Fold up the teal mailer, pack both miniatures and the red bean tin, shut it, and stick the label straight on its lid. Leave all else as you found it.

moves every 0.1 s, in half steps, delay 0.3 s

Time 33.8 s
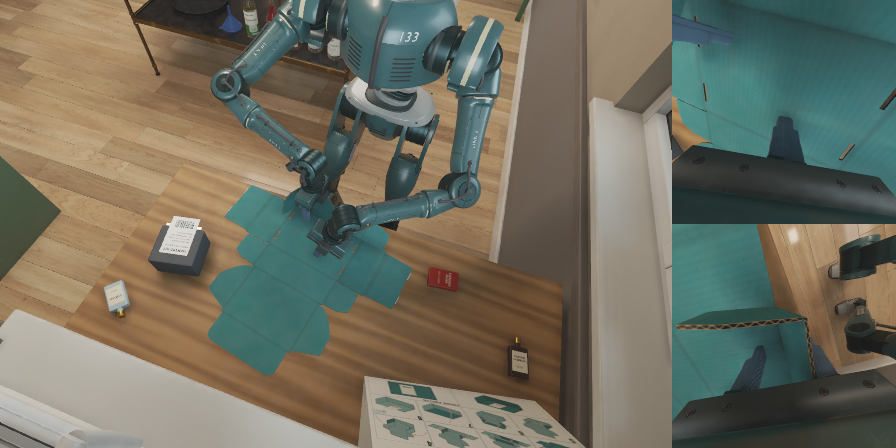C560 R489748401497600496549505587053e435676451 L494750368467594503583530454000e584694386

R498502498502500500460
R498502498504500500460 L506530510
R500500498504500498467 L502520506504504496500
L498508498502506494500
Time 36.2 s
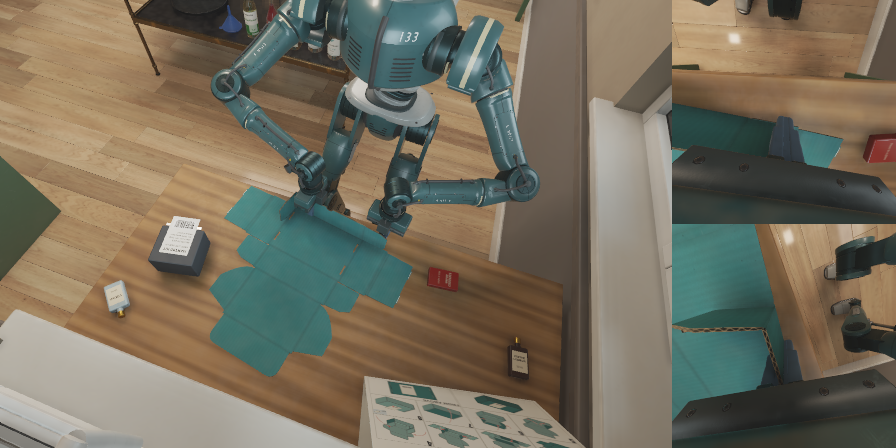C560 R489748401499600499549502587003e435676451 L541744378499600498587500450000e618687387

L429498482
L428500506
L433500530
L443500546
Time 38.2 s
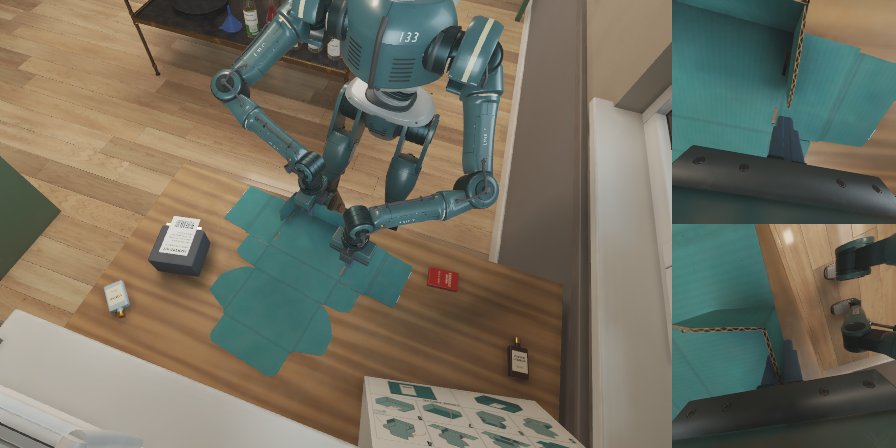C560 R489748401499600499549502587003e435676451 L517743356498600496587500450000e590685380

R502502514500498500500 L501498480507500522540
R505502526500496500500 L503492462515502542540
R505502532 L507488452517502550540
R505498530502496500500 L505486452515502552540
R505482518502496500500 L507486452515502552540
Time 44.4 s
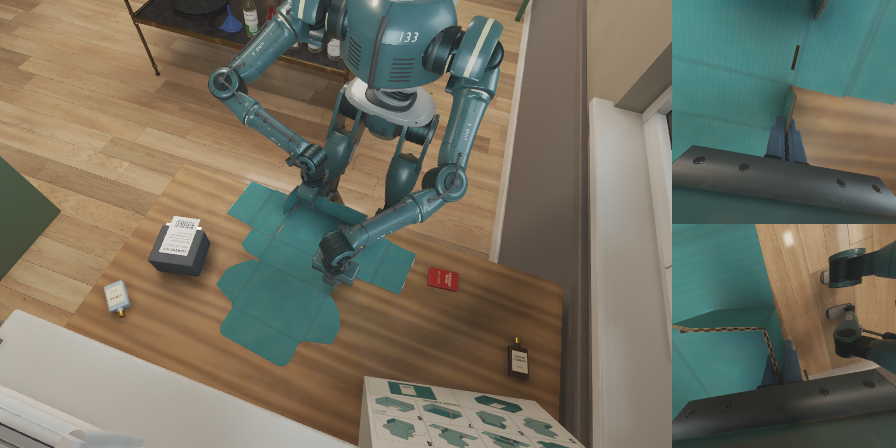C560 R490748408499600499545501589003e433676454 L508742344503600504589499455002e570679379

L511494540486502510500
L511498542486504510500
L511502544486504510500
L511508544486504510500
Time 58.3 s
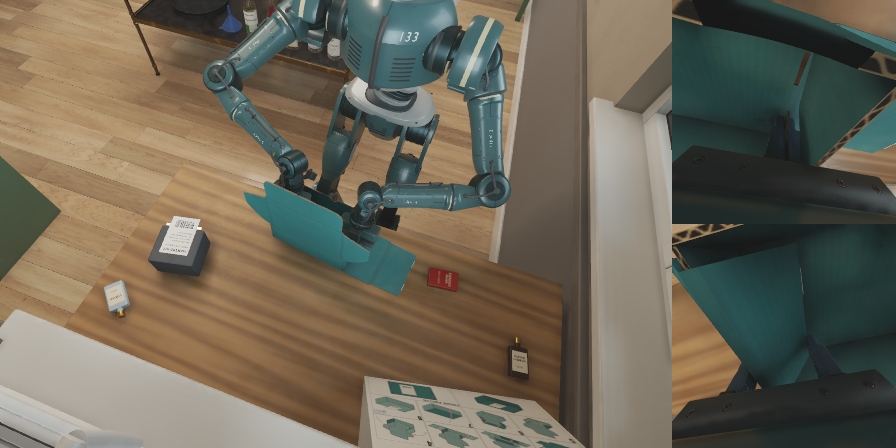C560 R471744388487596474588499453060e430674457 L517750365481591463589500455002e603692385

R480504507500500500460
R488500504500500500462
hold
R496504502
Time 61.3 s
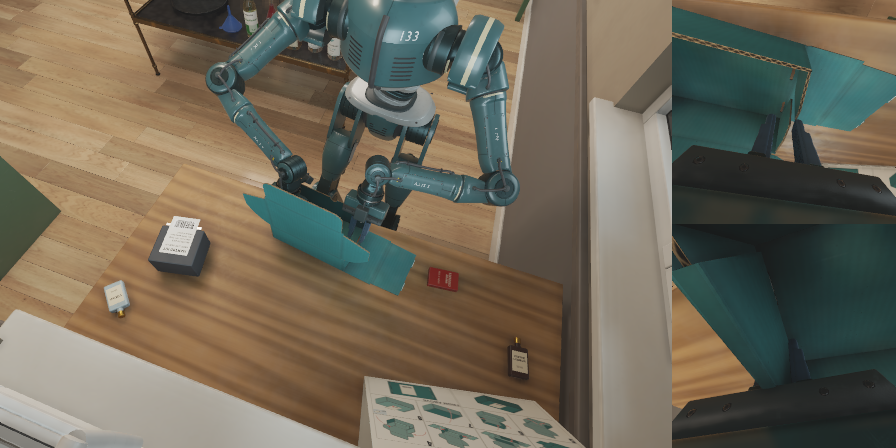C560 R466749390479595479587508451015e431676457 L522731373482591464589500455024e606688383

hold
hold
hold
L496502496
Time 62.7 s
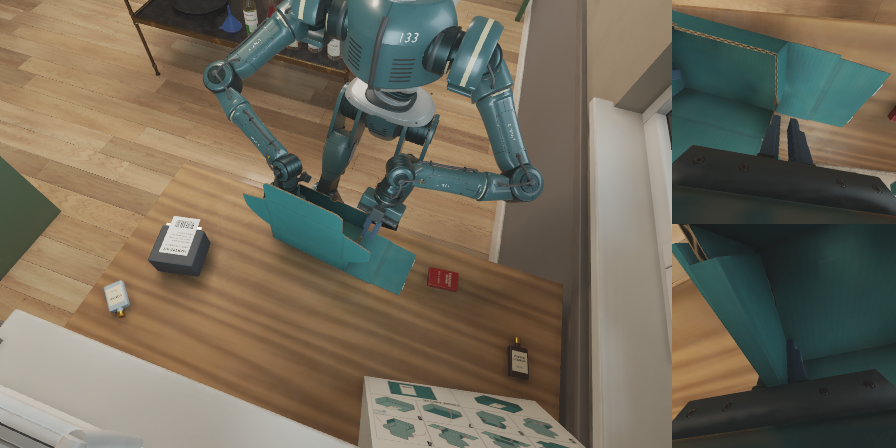C560 R467749390488596476589500454009e429676459 L530727369472593475587513452007e617683384

L572498446529510525500
L570498446529510525500
R498504500494500496500 L567508450527510525500
R498504500492500490500 L561520456525510523500
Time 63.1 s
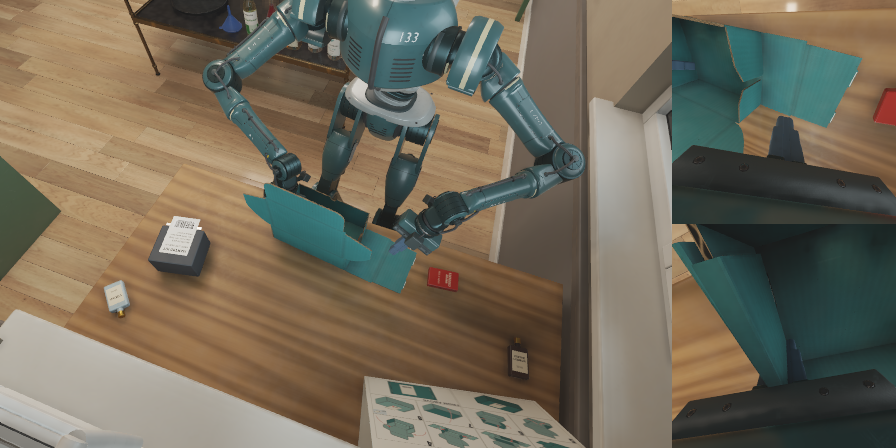C560 R467749390488596475589500455009e429676460 L547726358453588498578540452000e638672391

R498504500490500486500 L543544471519508519500
R498504498488498484500e483498530 L525564481512504514500
R500504498488498484500 L514578490506502508500
R498504498490500488500 L504574498502502506500
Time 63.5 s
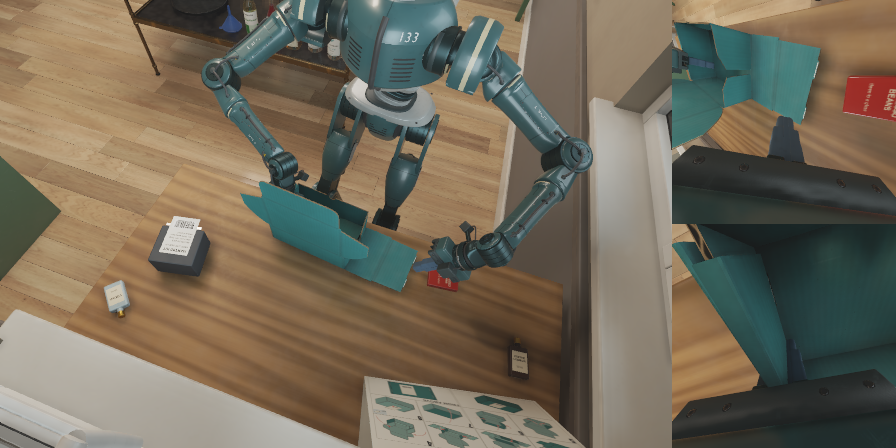C560 R466749390494596473589493454009e427676463 L561730347438576518565563457000e642672394

R500504498492500492500 L480548513
R500504498 L457518523e490508496
L443500528
R500504498496500502500 L445496528
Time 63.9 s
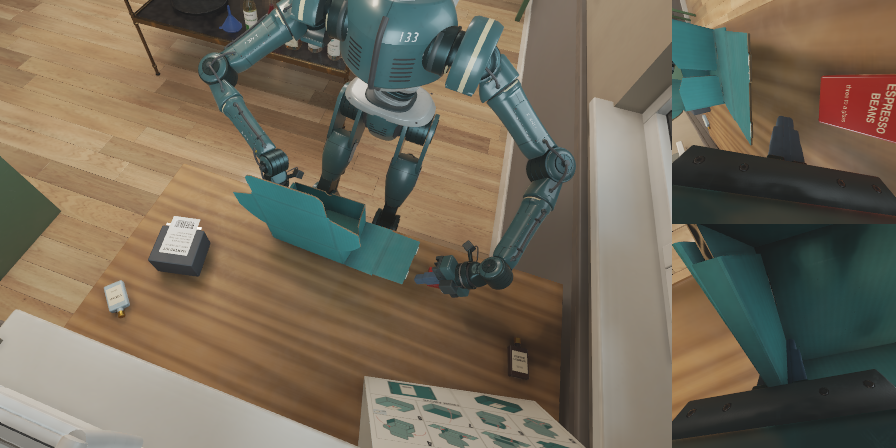C560 R466749390503595468588482455009e425675467 L563744346434572522561568459000e638678394

R500504498500500508500 L457484523
R502504498502498516500 L466470517
R502504498505498520500 L468456515498498496500
R502504498505498520500 L463450519496498490500
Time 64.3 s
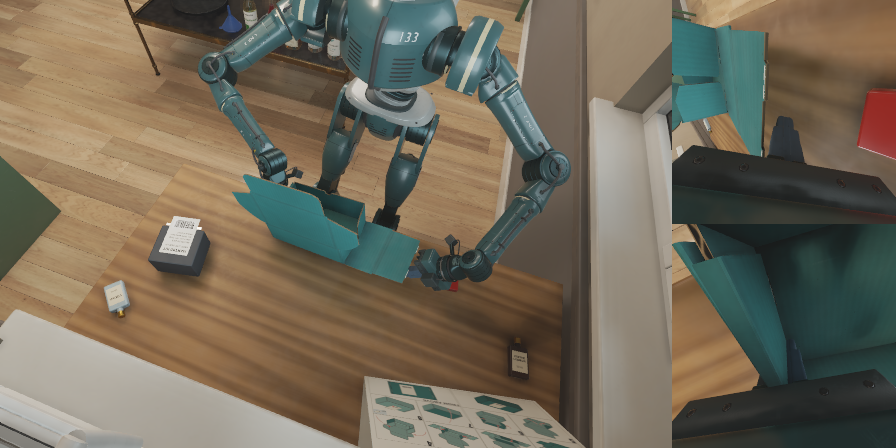C560 R466749390502595468588483455009e425676467 L551743352434572522561568458000e635680393

R502504498505498518500 L457448521491498482500
R502504498502498514500 L453452523489496476500
R502504498500498510500 L449456525487496472500
L449458529485496470500
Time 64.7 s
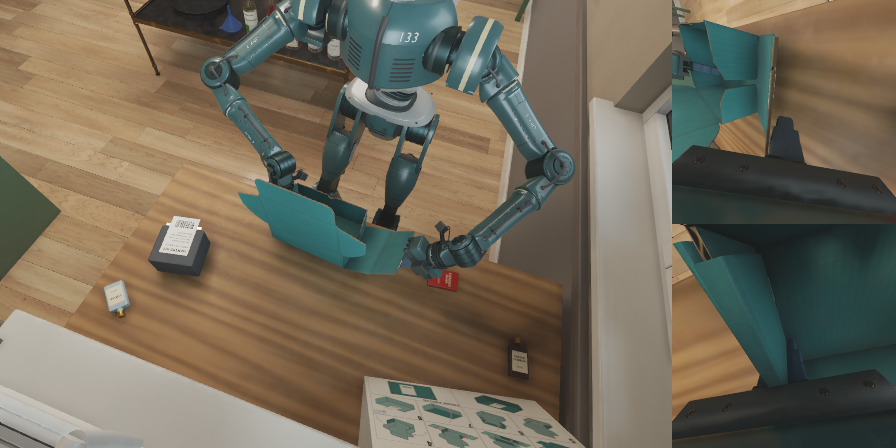C560 R466749390491596474589496454009e428676461 L543733356440578518566561457000e635676390

L451466531483494466500
L455476535483494462500
L457482537483494460500
L461484535481494465500
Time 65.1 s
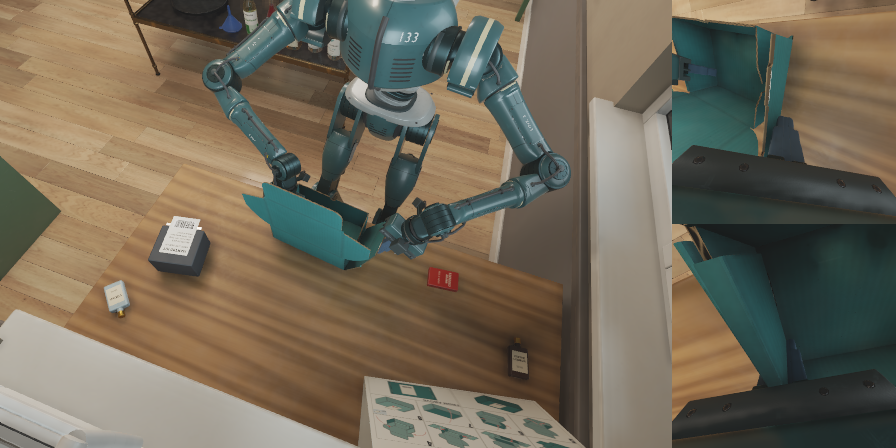C560 R467749390488596475589500455009e429676460 L534725361455589509577543454000e630675385

L477490523487496478500
hold
hold
hold
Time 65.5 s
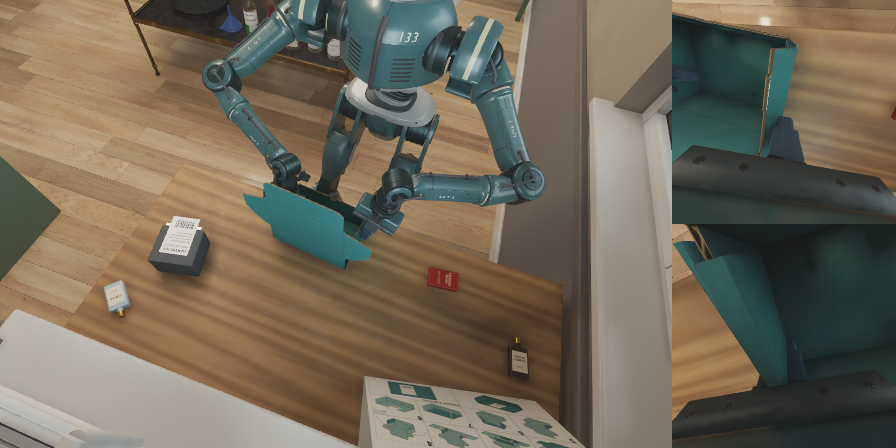C560 R467749390488596475589500455009e429676460 L525721368480598494587515453000e613675377

hold
hold
L500500502
L500498504
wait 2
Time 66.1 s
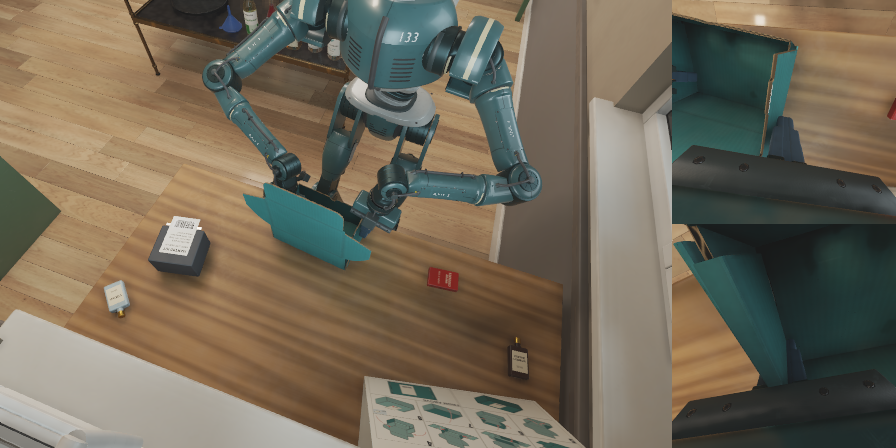C560 R467749390487596475589500455009e429676460 L525721368481598494587514454000e610675377

hold
L488504502494498492540
L478508505488496486540
L470512505486496484540
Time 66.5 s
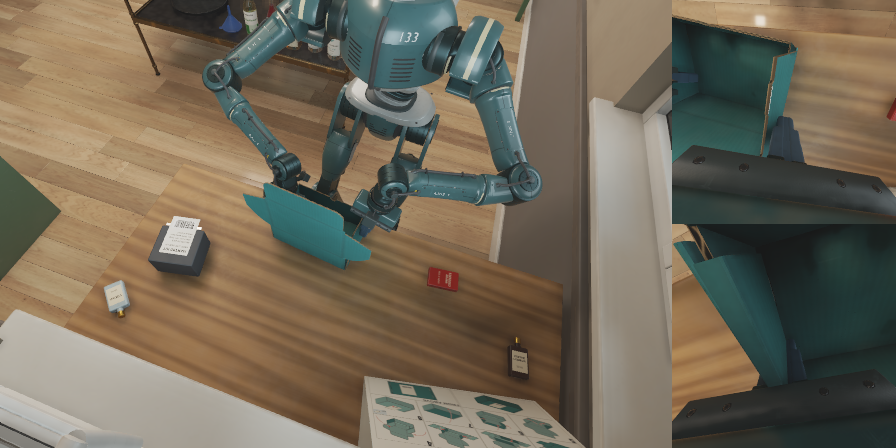C560 R467749390488596475589500455009e429676460 L525721369481598494587514454000e610675377

L472516503486498488540
L468524501486500498540e466506499
L468532495486500504533
L474538491486500506500
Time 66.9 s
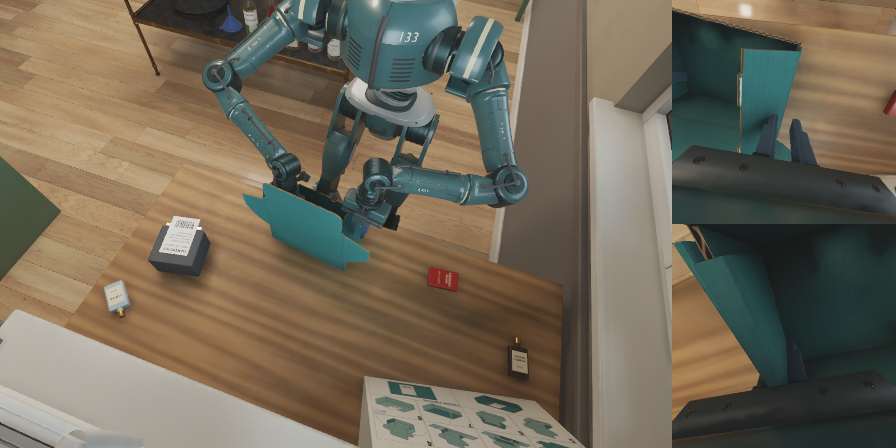C560 R466749390487596476589500454009e429676460 L520723370491598485589501455027e600676375

L482546489488500506500
L490554488
L496560488498498502500
L500564490
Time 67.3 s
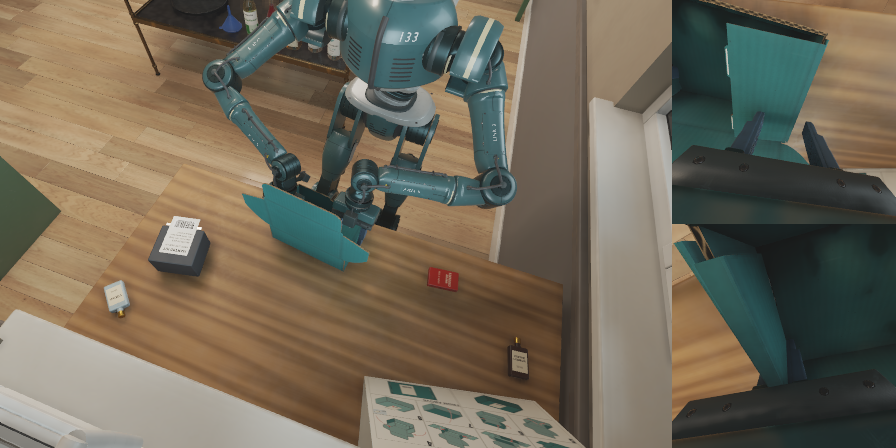C560 R466749390487596476589501454009e429676460 L515729369488596476589499454059e597678376

L500560492
L500540496
hold
hold
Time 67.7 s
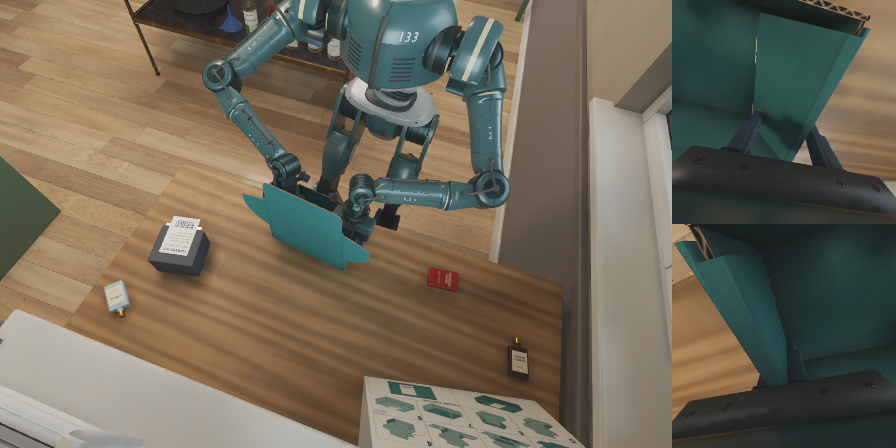C560 R466749390487596476589500454009e429676460 L514742367487596475589500455060e596683378

hold
L510506494498500500460
L518512489498500500460
L520510487500500500460
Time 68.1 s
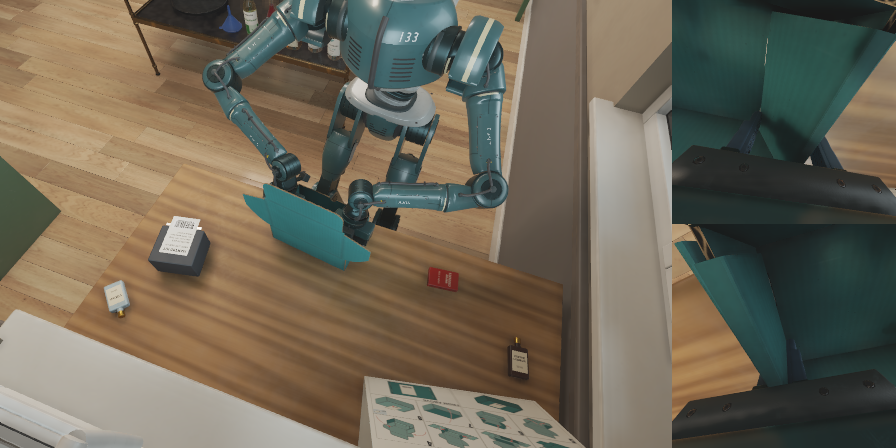C560 R466749390487596476589500455009e429676460 L514745366487596474589500455060e596685379

L518504489500500500460
L512502492500500498461e510490496
hold
hold
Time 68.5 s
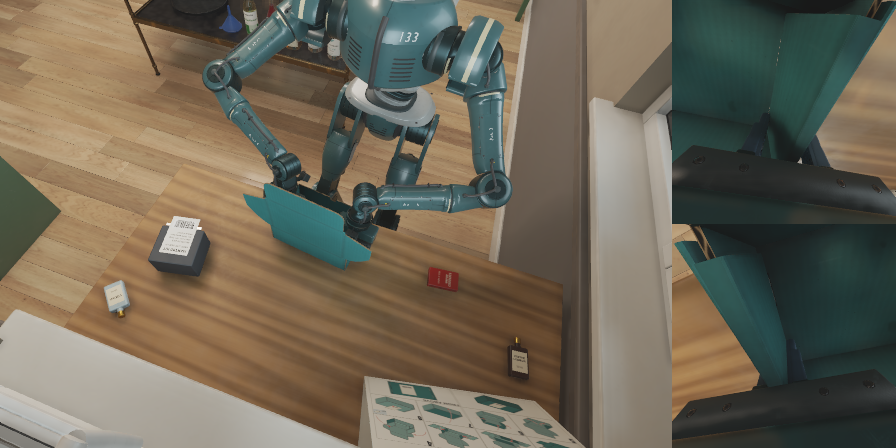C560 R467749389488596475589500455009e429676460 L517746365486596474589501455035e599685380

hold
hold
hold
hold
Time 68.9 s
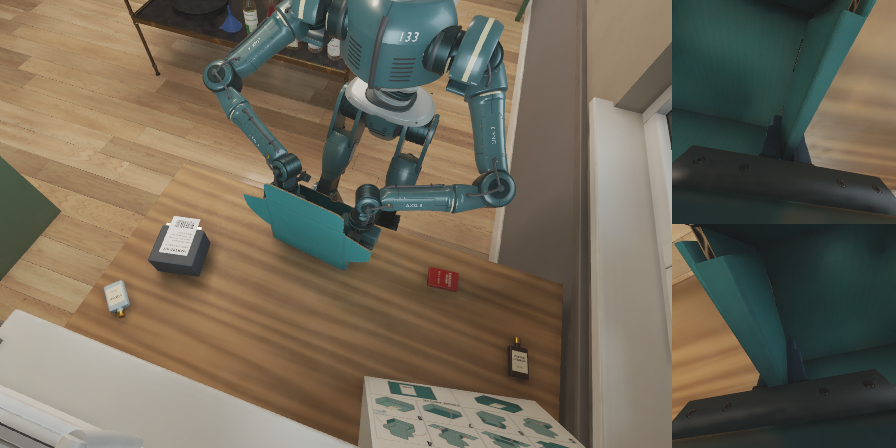C560 R467749390488596476589500455009e429676459 L518746364487596474589501455009e600683379

R500500500500500500500
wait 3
R500500500500500500515 L504508500494496488508
L508512498489492478500
L508522498489492480500
R500498500 L506536498494496486508
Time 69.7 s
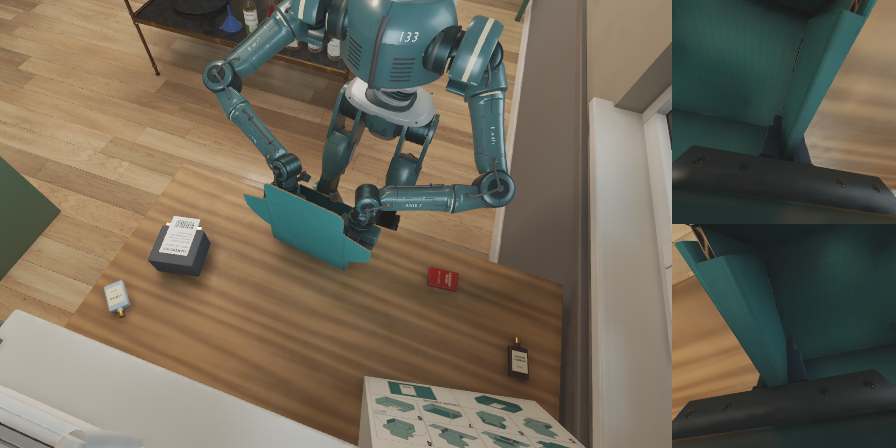C560 R467749390487596476589500454009e429676459 L518746364487596474589500455009e600683379

R504470506496498502500 L506550498
R506438514 L506556500496496490508
R509422520 L508544500
R509418520 L506538500496498492508
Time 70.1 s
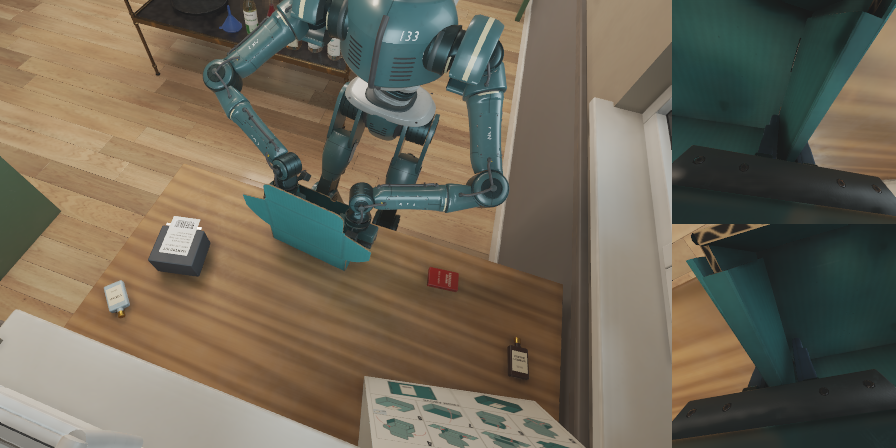C560 R467748390487596475589500455024e429675459 L518748364494595471590493457015e596684379

R511418520e484462502
R511422518e486460500
R506454510 L506536500
R500486502
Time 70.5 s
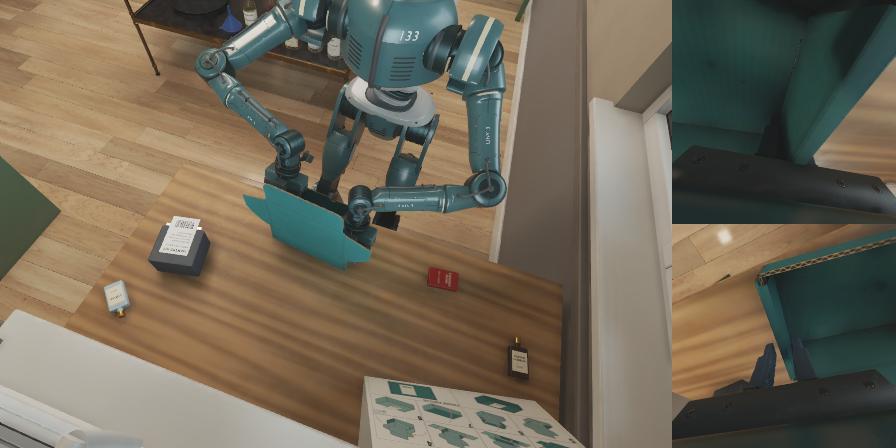C560 R470729395487595473589500455024e424668462 L518750363495595470590492457015e595685380

hold
hold
hold
hold
R498502494
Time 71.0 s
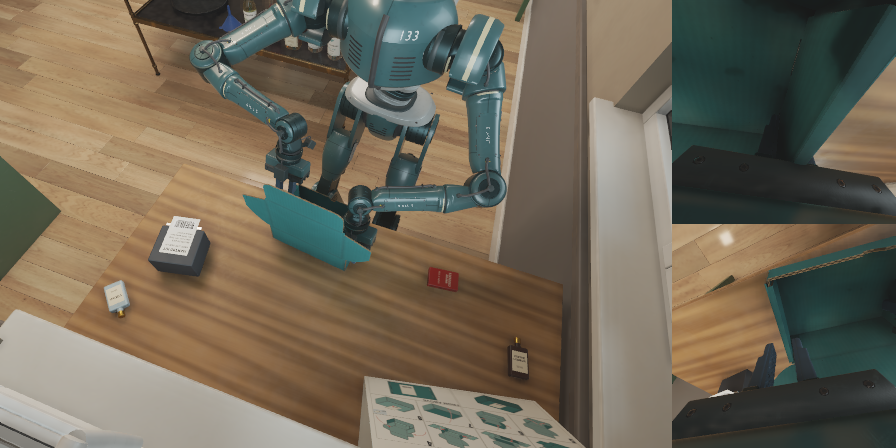C560 R471722397487596474589500455024e423665462 L518750363495595470590492457015e595685380

hold
R500502494
hold
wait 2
R456498505504514498540 L506534500496498494540
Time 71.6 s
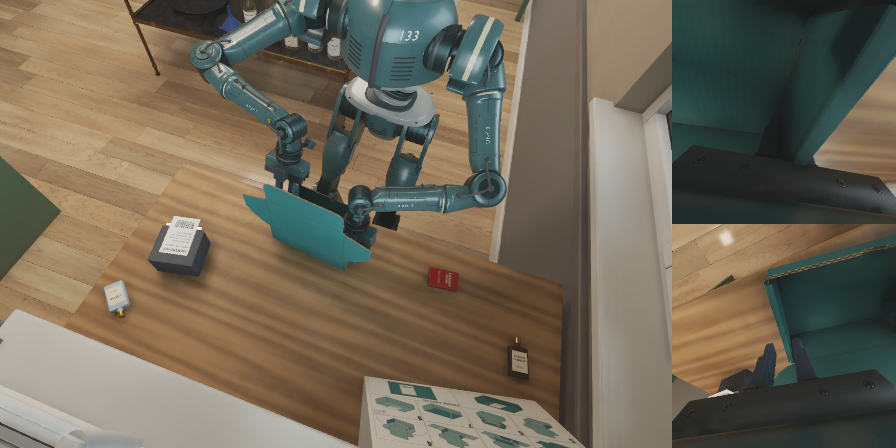C560 R471722397487596474589500455024e423665462 L518750363495595470590492457015e595685380

R414492514506528496540 L506534502496498494540
R394488519506536496540 L506532502496498494540
R398490519506534496540 L500526506498498496540
R396492519506530496535 L495496520498500500540
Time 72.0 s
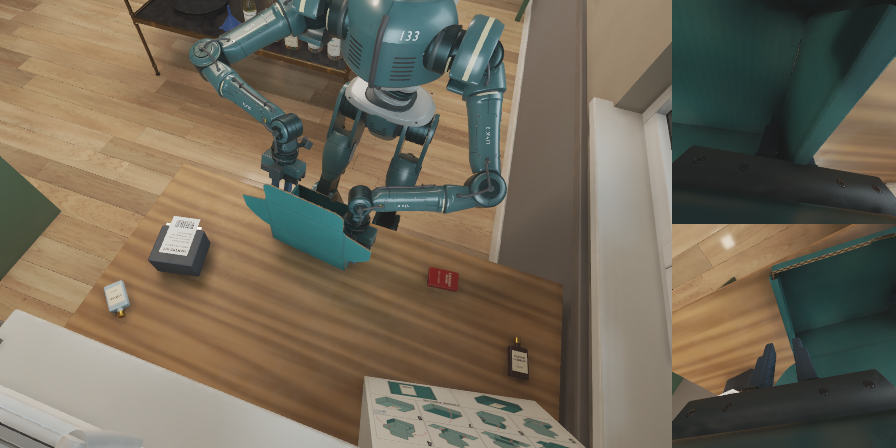C560 R465722398486596476586500449029e422664464 L519750363495595470590491457019e595685380

R398494519506522496500e481480549 L491460534500502502540
R401494521504508498500e483476548 L497422532498500502535
R403496523502494498500 L501402532
R403502521502480500500 L503404530e497466482
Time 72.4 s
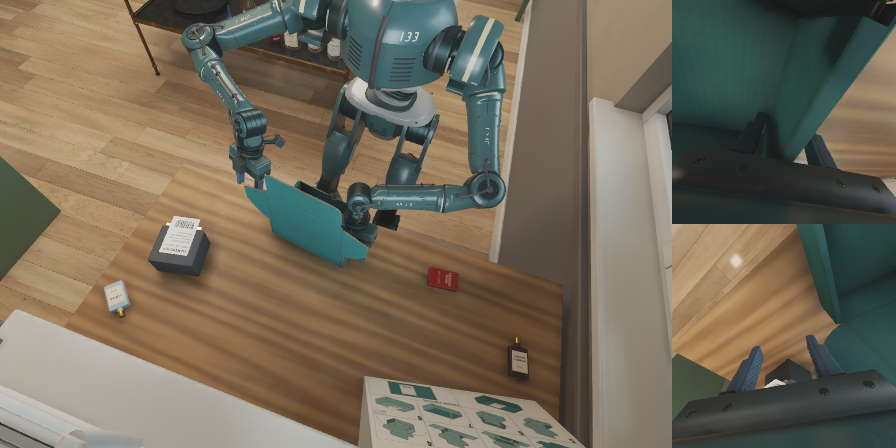C560 R440720402485598484571500430067e415660478 L519746366498595469590488458060e595685379

R401506521502468500500 L509408524500498500500e499464482
R403508521500462500500 L536432495504488502500
R403508521500460500500 L563458462508476506500
R403508521500460502500 L580480440510468508500
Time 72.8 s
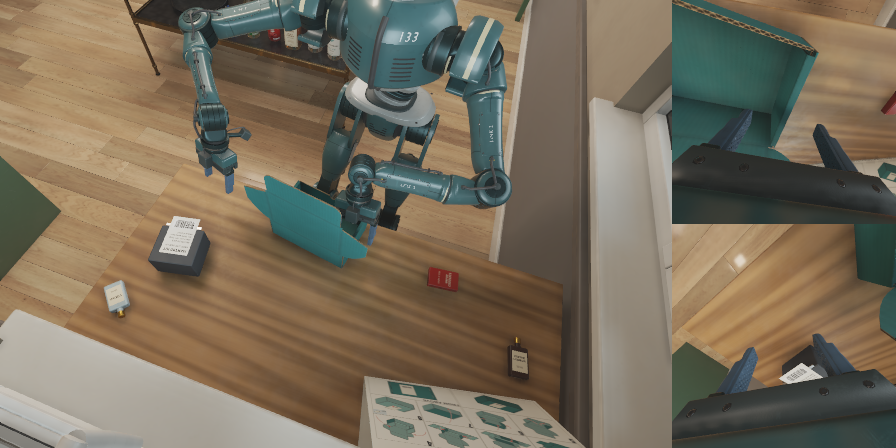C560 R422719406487598484577500436078e413657487 L520728372498595468590489459086e595680377

R403508523500460502500 L584490432510466508500
R403508523500458500500 L584494430508464506500
R405508521500460500500 L582496428508462506500
R403508521500460500500 L580500422506454506500e556476512
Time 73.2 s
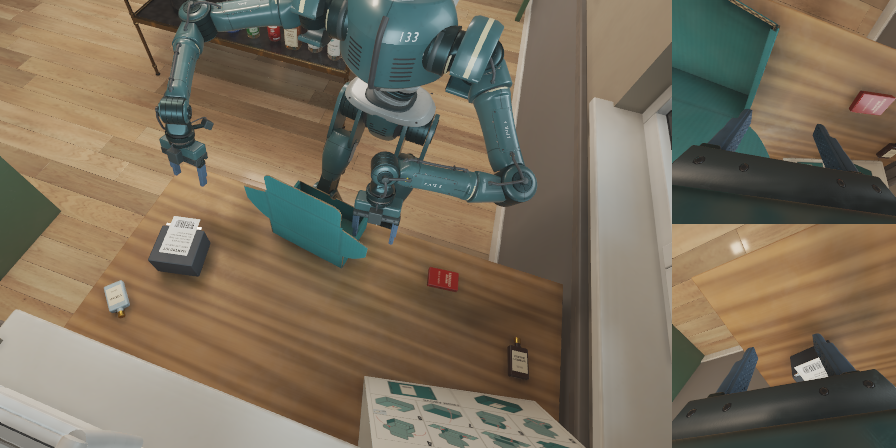C560 R400720411492598481592500461078e412656494 L534720363499596474597494475086e607674376

R411508521500462502500 L576504420504450506500
R442506514500474502500 L570508420504444504500
L564510420504440502500
L560510418502440500500
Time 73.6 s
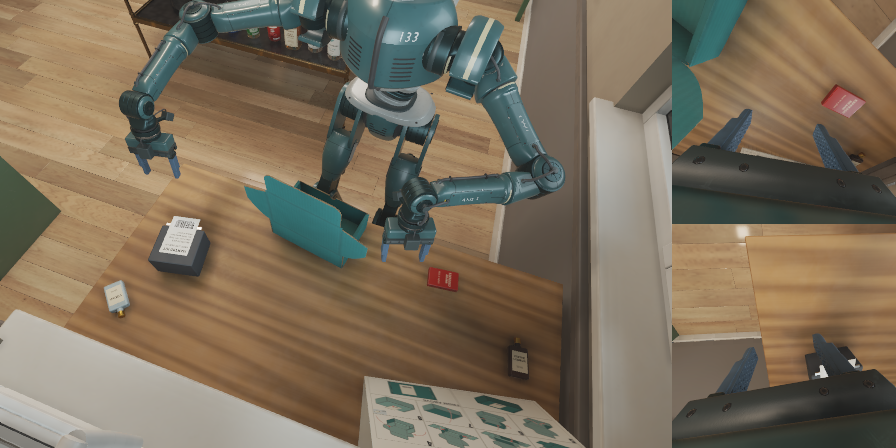C560 R380722415499598480599499489078e412656494 L551719348502598479600500506086e621670379

L558510420502440500500
L558512422502440500500
L554510428500444500500
R500500500 L533506457500466500500
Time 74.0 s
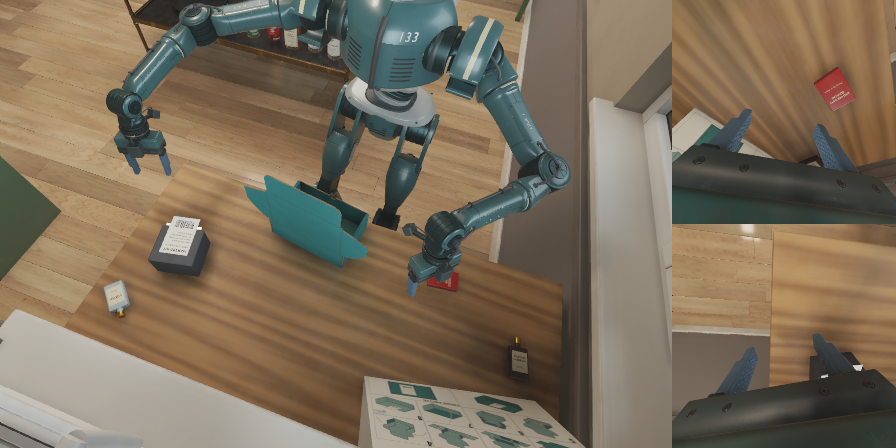C560 R375722416499598480600500497078e413657492 L566721328509598485585500553086e623669379

L512502484
hold
hold
hold
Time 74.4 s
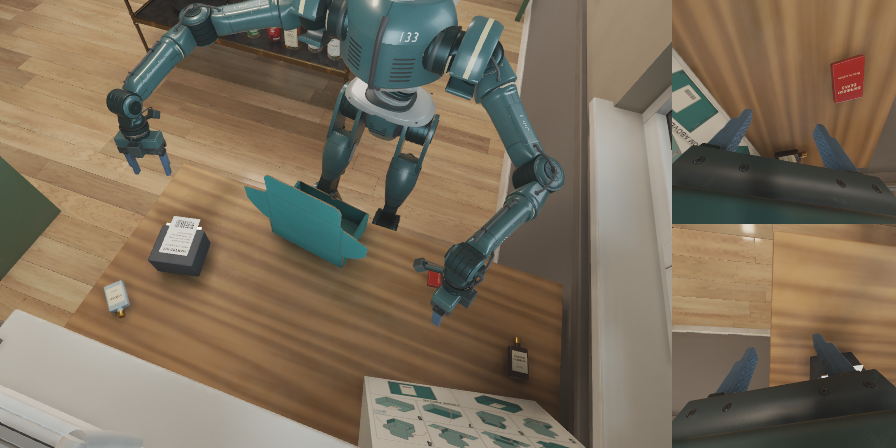C560 R375722416499598480600500497078e412657492 L574723319513599489568499574086e620669378

hold
R500500502
R500498504
hold
hold
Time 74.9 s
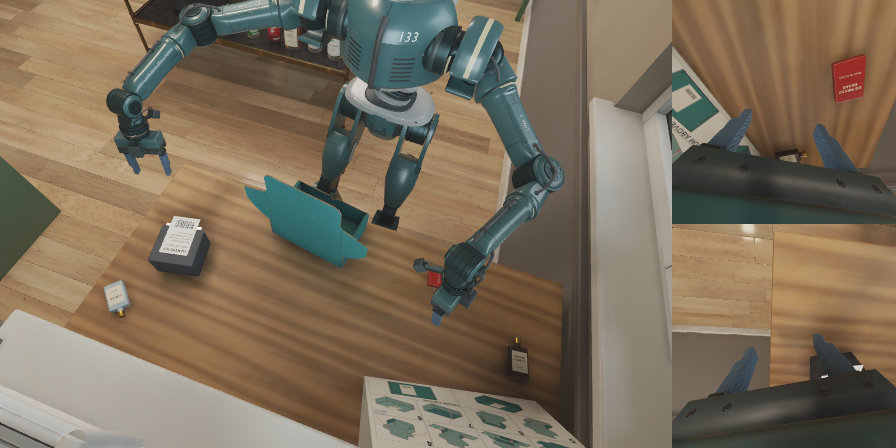C560 R375722416499598480600500497078e412657492 L574723319513599489568500573086e620669378

hold
B500499501
B502495506
B504489512
B506482519
B507477525
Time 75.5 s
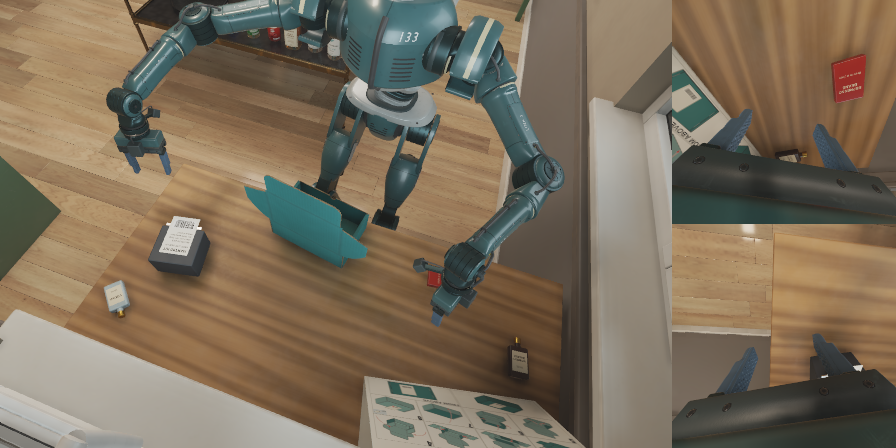C560 R375722417499598480600500497078e412657492 L574723319513599489568500573086e620669378

B509473530
B511469534
B512466537
B512465539
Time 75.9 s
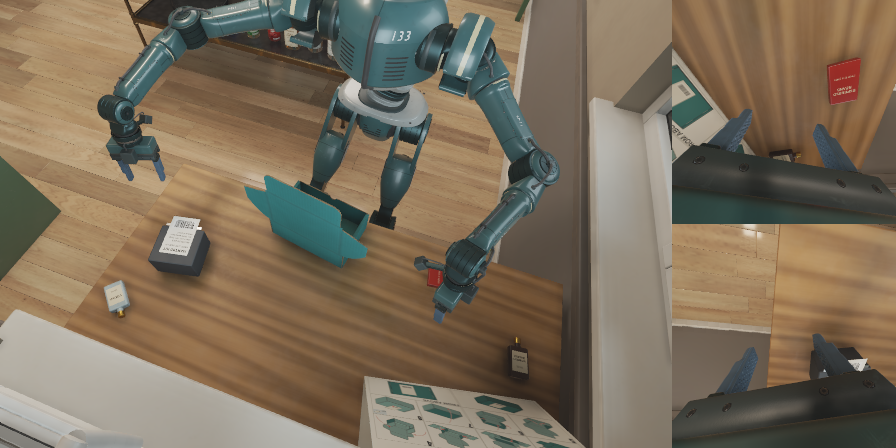C560 R371722407500598480600500503078e402657483 L576723322514599489563500577086e618669386

B512465539
B512466538
B512468536
B510471532
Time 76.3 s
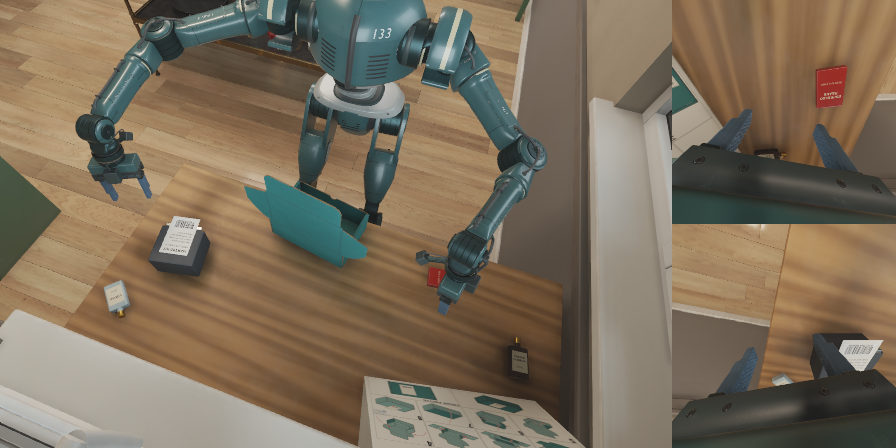C560 R366722392503598480599500513078e391657473 L578723327515598491555500583086e614669394

B509474529
B507479523
B505485517
B503491510
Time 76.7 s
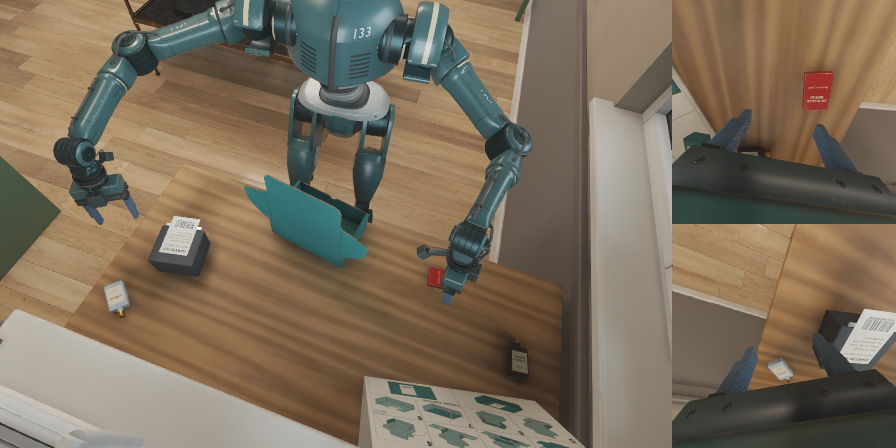C560 R362722373505598481597500525078e376657455 L580723334516599493545500589086e607669405

hold
hold
B500500501
B501498503
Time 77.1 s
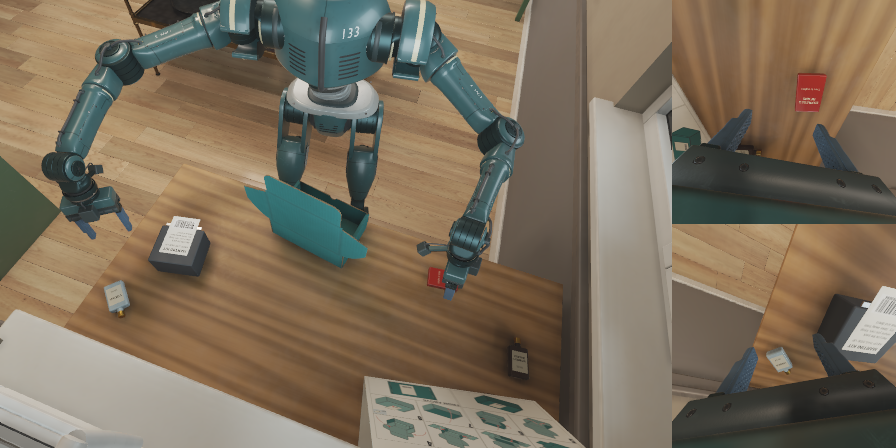C560 R361722366506598481596500529078e372657450 L581723336516598493541500591086e605669408

B501496504
B501495504
B501495505
B502494507
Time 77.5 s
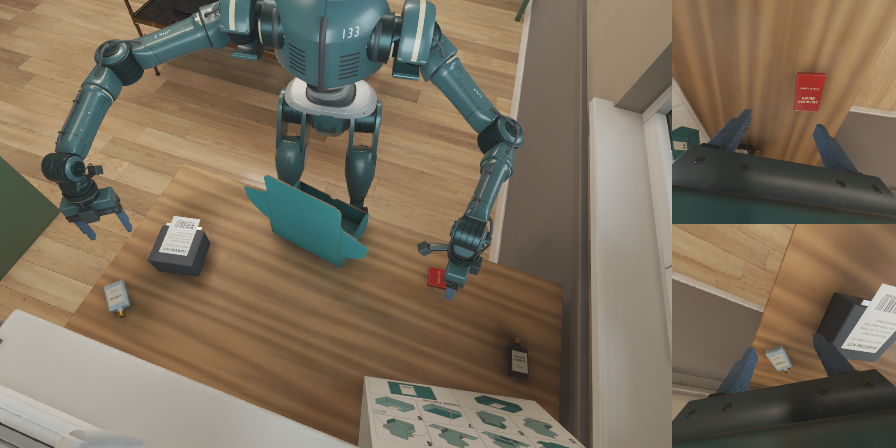C560 R361722365506598481596500529078e372657448 L581723337516599493541500591086e605669408

B502493508
B503492508
B503492508
B503492509
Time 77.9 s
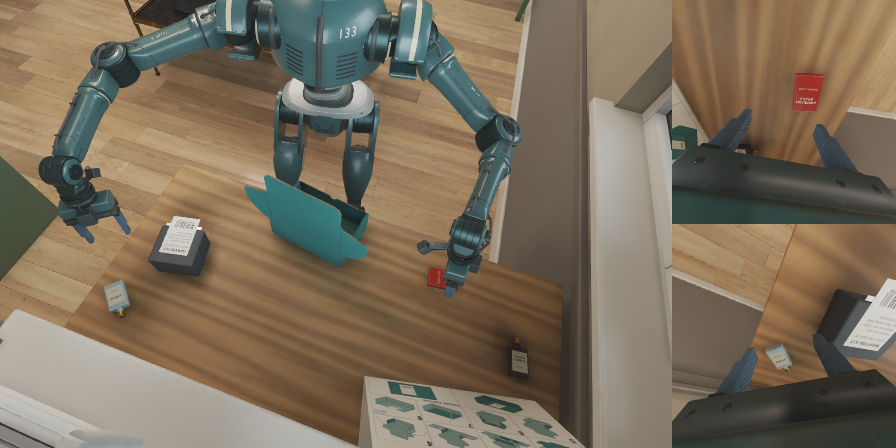C560 R360722363506598481595500531078e370657447 L581723338516599493539500592086e604669409

B502492510
B503491510
B503490511
B503490511
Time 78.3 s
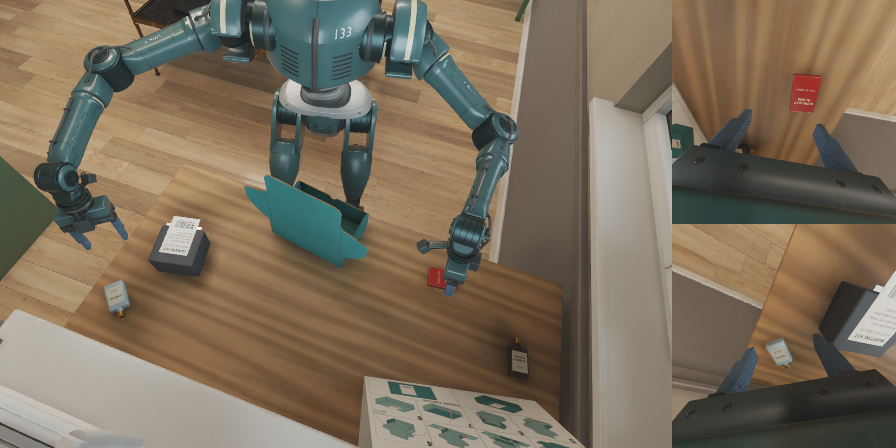C560 R360722358507598481594500534078e367657442 L581723339516599494537500593086e602669412

B503490511
B504490511
B504489512
B503489512
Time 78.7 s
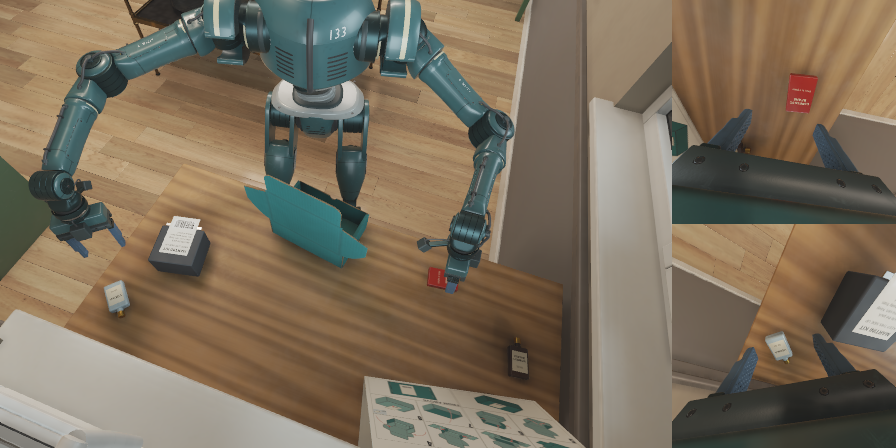C560 R360722354507598481593500536078e365657438 L581723341516598494534500594086e601669414

B503490511
L500498500 B503490511
B503490511
B503490510
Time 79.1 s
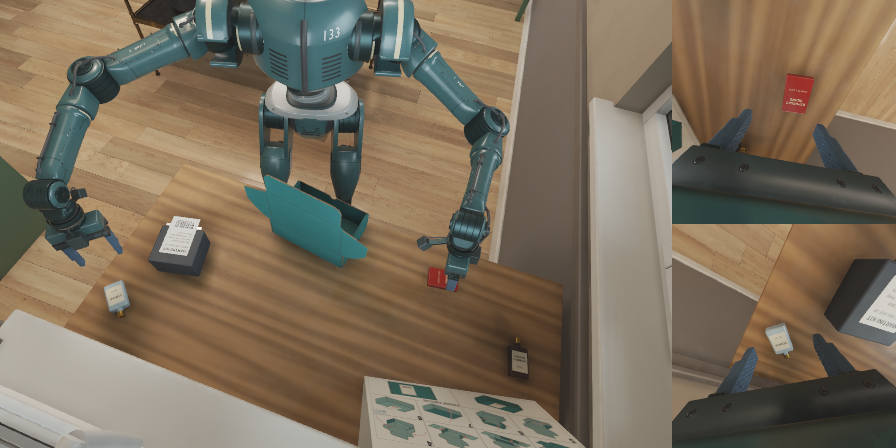C560 R360722347508598481592500540078e361657431 L582723343517598495530500595086e598669417

B503491510
B503492510
B503492509
B502492508
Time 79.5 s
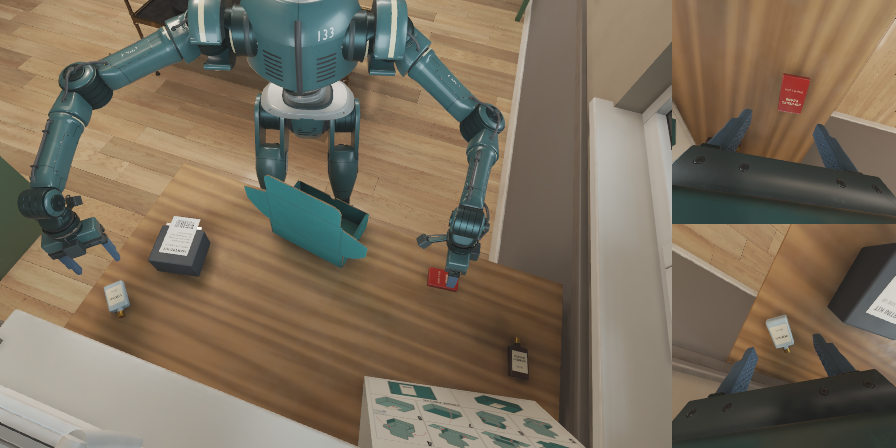C560 R360722342508598482590500543078e358657426 L581723345517598496527500596086e595669419

B502493507
B502494506
B502495506
B501496505
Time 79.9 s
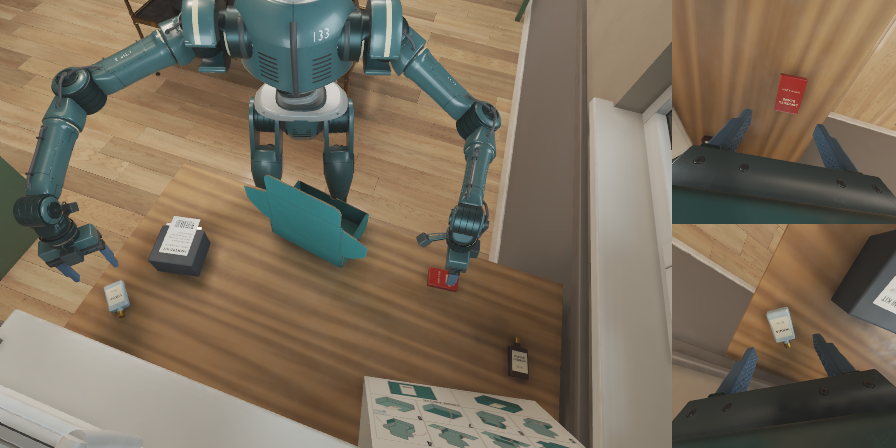C560 R360722338509598482589500545078e356657422 L582723347517598496525500597086e594669421

B501497504
B501497503
hold
B500499501
